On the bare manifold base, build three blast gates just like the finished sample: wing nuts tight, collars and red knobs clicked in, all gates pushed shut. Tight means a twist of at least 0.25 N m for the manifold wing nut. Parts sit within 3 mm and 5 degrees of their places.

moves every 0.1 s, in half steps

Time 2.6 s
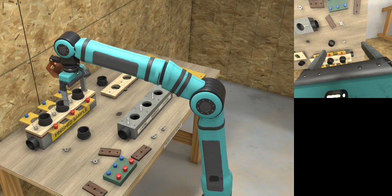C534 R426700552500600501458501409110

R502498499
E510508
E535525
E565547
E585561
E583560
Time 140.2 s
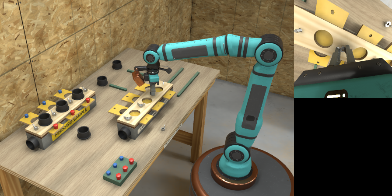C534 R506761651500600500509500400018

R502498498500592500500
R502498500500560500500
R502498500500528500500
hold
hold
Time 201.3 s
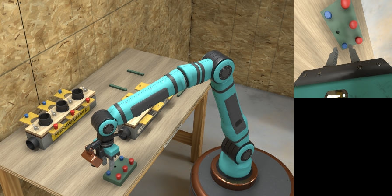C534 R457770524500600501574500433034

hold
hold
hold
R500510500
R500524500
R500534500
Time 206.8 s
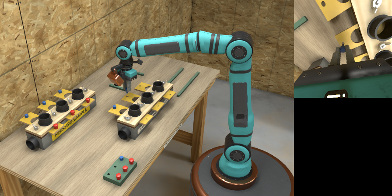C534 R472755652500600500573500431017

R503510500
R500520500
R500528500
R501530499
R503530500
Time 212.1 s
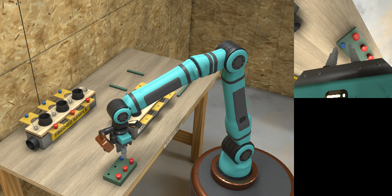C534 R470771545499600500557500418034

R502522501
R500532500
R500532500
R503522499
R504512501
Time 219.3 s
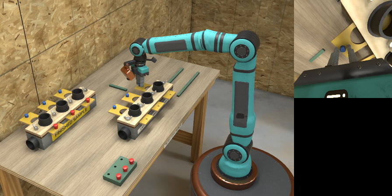C534 R489764679500600500557500418027

R498440474
R496424449
R491418421
R489432396
R486452376
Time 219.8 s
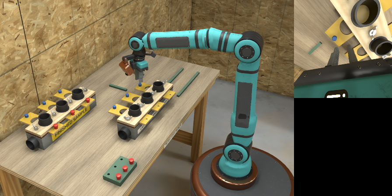C534 R487750668500600501557501418027

R485474366498500499511
R484488361
R484496361
R485498359
R485500359
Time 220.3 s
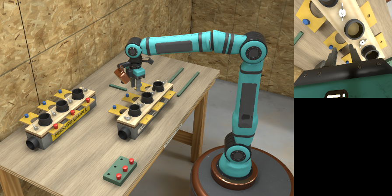C534 R484747639500600501557501418038

R485500359
R485500359
R485498359
R485498359
R485498359
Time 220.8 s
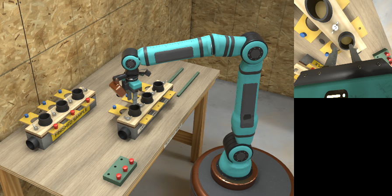C534 R480747609500600501557501418038

R485500359
R484500361
R484500361
R484500361
R485498359
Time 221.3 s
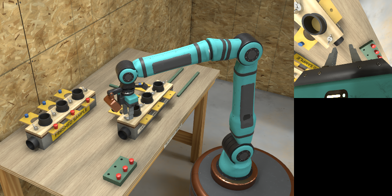C534 R476747580500600501557501418038

R487498360
R486500362
R486506362
R485518363
R485534366
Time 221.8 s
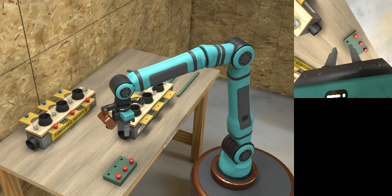C534 R473748551500600501557501418038

R485554373
R487570382
R488580390
R489584396
R491574411
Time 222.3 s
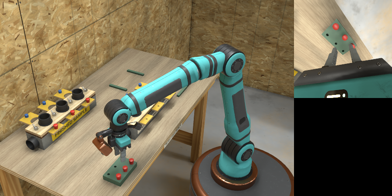C534 R470762526500600500557500418038

R493556432
R497534459
hold
hold
hold
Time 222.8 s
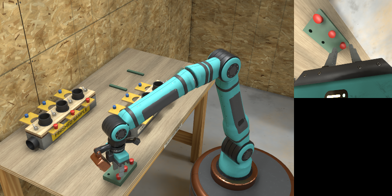C534 R469770516500600500557500418038

R502498501
hold
R502500501
R502510501
R502520501
R502528501
R501528498
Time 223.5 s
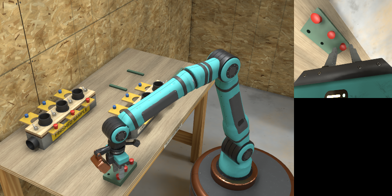C534 R469773516500600500557500418038

R503520499500500500500
R503510499
hold
R502500501
R502498501500500500462
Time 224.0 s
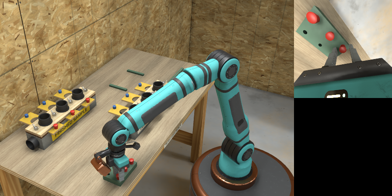C534 R469776516500600500557500418038

hold
hold
hold
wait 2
R502488501
R504474505500502500500
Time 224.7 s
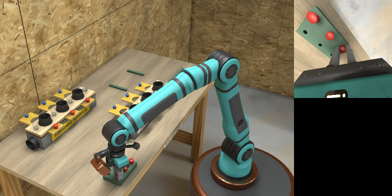C534 R468776516500600500557500418021

R509450516500506500500
R513430531500512500500
R519412554500520500500
R528408575500526500500
R535414596500534500500
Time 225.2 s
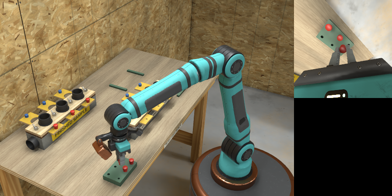C534 R472761526500600500546500411021

R541430609502540501500
R543452618502544501500
R545472622502546501500
R545486625500546500500
R546492626501546498500
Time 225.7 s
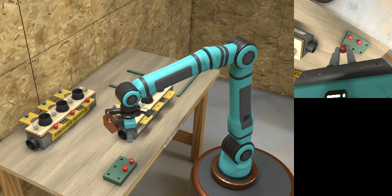C534 R480753551500600499516499401021

R545496627502546498500
R545498628502546500500
R547498629502548500500
R546498627502548500500
R547498626502548500500
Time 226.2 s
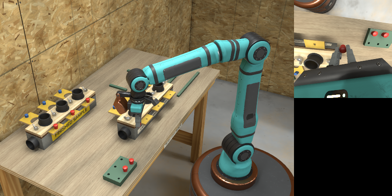C534 R490753577500600499481499402021

R544500625502546500500
R542500618502542500500
R537504606502538499500
R528512581502530499500
R521518557503520501500
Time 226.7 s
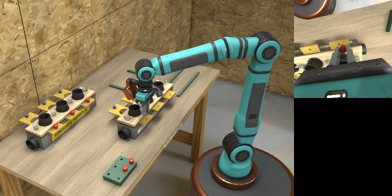C534 R497754599500600499454499411021

R512514530
R507506512501504502500
hold
hold
hold
R501512502
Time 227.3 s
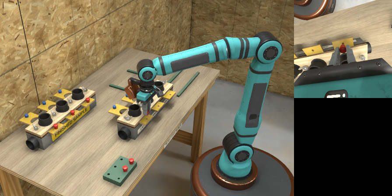C534 R498756602500600500452500413021

R501524502
R501532502
R500528500
R503526501
R502524499
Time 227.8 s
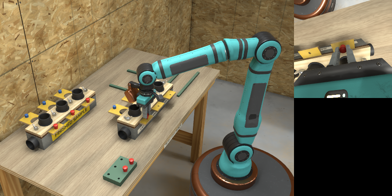C534 R498761602500600500452500412021

R503522501
R502520499
R502522499
hold
R503508501
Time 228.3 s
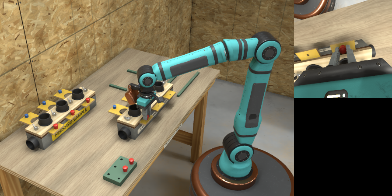C534 R498764602499600500452500412021

R503498501
R503490501
R503486501
R503486501
hold
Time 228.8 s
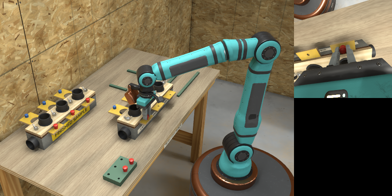C534 R498763602500600500452500412021

hold
R501494502
R501500502
R497500504
hold
R497500504
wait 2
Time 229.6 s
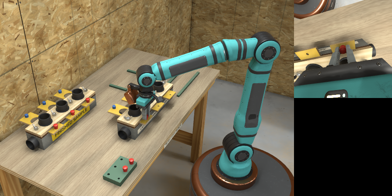C534 R497764602499600500452500412021

hold
hold
R500498500499500498510
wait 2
R503498501
R503492501
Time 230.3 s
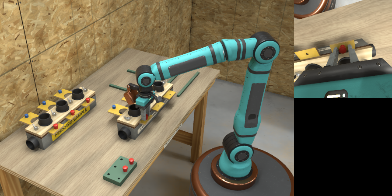C534 R497764602500600500452500412031

R503484501
R501468497
R500454491
R497450474
R491460450
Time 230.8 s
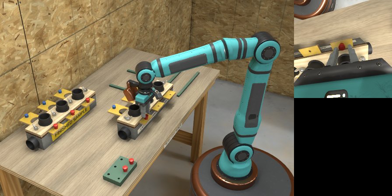C534 R497757601500600500452500413031

R484474422
R477488396
R471494379
R470498368
R469500366500500500507
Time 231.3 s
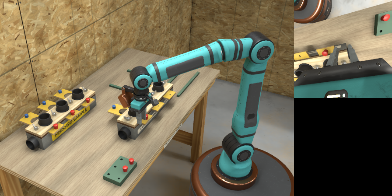C534 R491754580500600500452500412031

R469506366
R470518368
R470534372
R473552382
R477564392
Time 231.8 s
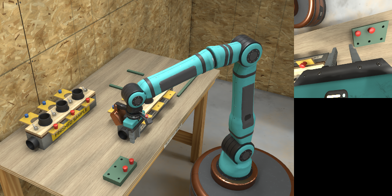C534 R485759553500600501452501412038

R480566410
R486552434
R494534460
R498514480
R501504493
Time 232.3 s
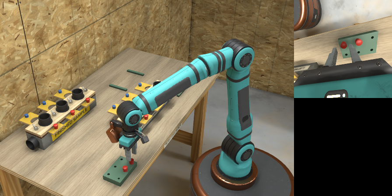C534 R481770539500600500452501412038

hold
hold
hold
R503508501
R501520502
R501530502
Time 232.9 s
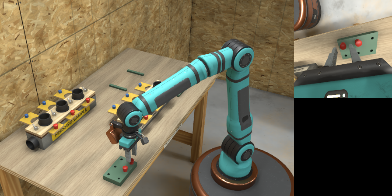C534 R481771539500600500452500412038

R500530500
R502522499
R503512501
hold
hold
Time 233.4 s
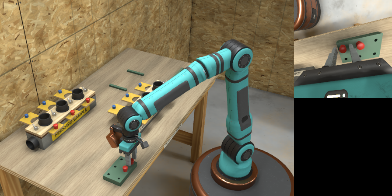C534 R481776539500600500452500412038

hold
R502498499500500500462
hold
hold
R503496501
hold
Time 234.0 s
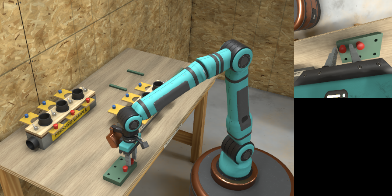C534 R481776539500600500452500412038

hold
hold
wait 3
R501488502
R503474505
R508448518
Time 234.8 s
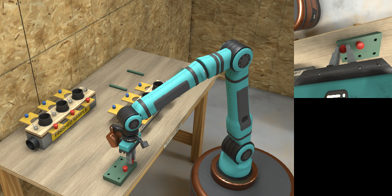C534 R481775539500600500452500412020

R515424535
R523406558
R530400579
R537408596
R542420609
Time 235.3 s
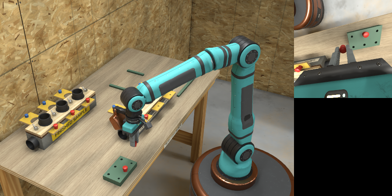C534 R485758551500600500452500413020

R546442621
R549462629
R549478633
R550490635
R550496635
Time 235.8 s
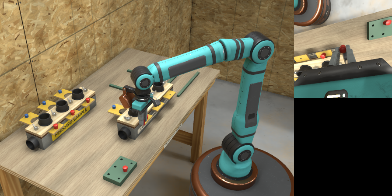C534 R495750578500600499452500412020

R551498637
R551498637
R551498637
R550500635
R549500633
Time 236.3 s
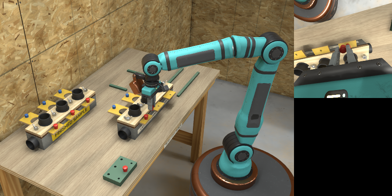C534 R505750606500600499452499413020

R547512625
R543522614
R533532587
R522530561
R513522532
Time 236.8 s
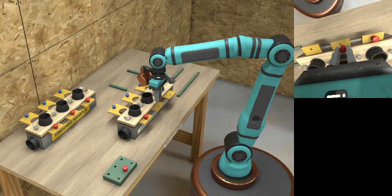C534 R513754628500600499452500413020

hold
hold
hold
hold
R500512500
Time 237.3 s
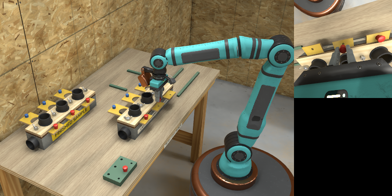C534 R514756629501600500452500412020

R498524501
R498532501
R500530500
R503526501
R503524501
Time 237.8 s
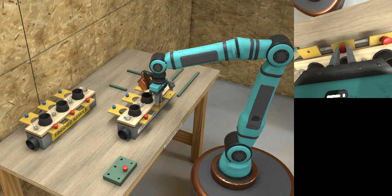C534 R513762629501600500452500412020

R503524501
R502522499
R502522499
hold
R502508499
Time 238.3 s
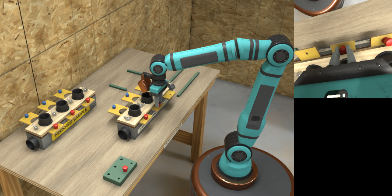C534 R513764629500600500452500412021

R502496499
R502490499
R502486499
R503484501
hold
hold
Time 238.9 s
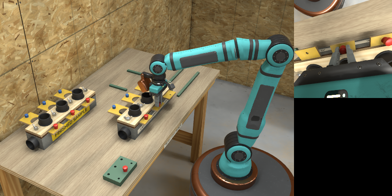C534 R513763629501600500452500412020

R503494501
R501500502
R499502503
R497502502
hold
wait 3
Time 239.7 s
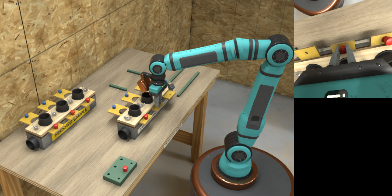C534 R513764630500600500452500412020

R501500502500500500510
hold
hold
R502498499
R502492499
R502484499
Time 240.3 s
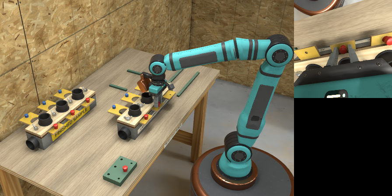C534 R513764630501600500452500412030

R501468497
R500450491
R494444476
R486452455
R476468429
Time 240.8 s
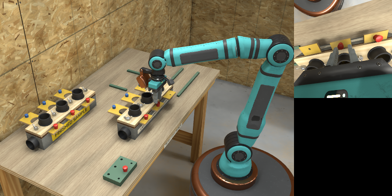C534 R511755627500600500452501413030

R466484402
R459492385
R456498376
R454498372498500501507
R456500371
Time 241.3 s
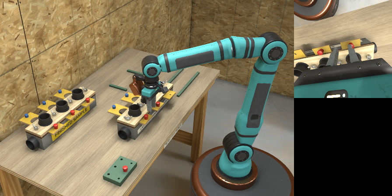C534 R503753604500600501452501412034

R456500371
R456500371
R453498370
R453498370
R454498372
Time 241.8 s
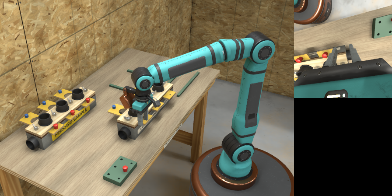C534 R493753577500600501452501412037

R454500372
R455504374
R455510374
R457524377
R459540381
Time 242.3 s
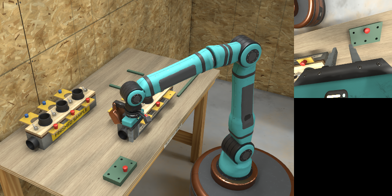C534 R483755550500600501452501412037

R462558391
R465568400
R471566418
R479552438
R487532464
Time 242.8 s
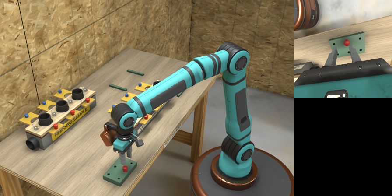C534 R476768530500600501452501412037

R495514482
hold
R502500499
hold
hold
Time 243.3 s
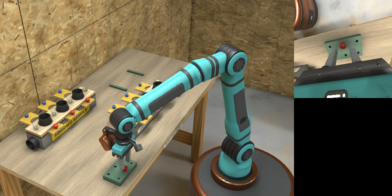C534 R475770528500600500452500412037

R503510501
R501520502
R501530502
R501528502
R503520501
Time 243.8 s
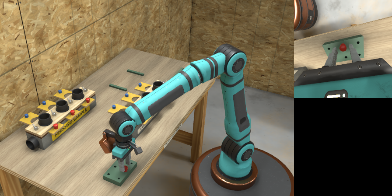C534 R475775528500600500452500412037

R503512501
hold
hold
hold
R503496501500500500462
